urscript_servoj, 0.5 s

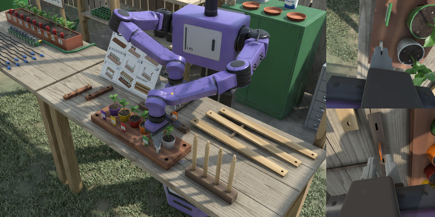R joints 108 18 67 114 -57 -80 33, 371 1 122, 0 0 -100, 98 -18 0, 22. L joints 89 12 78 58 -56 -95 -25, 608 57 97, 0 -1 -100, -99 17 0, 2. Torso joints 812. Base. Camera 1463 633 1008, -68 -44 -58, -54 84 -1
servoj([1.8872, 0.3143, 1.1642, 1.9845, -1.0007, -1.3951, 0.5763]) # right
rq_move(196) # right
servoj([1.5502, 0.2010, 1.3673, 1.0126, -0.9732, -1.6529, -0.4394]) # left
rq_move(250) # left
set_torso([0.812])
set_base([0.000, 0.000, 0.0000])

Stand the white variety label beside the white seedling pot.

servoj([1.5269, 0.1919, 1.3546, 0.9951, -0.9933, -1.6198, -0.4598]) # left
rq_move(255) # left
set_base([0.000, 0.000, -0.0002])
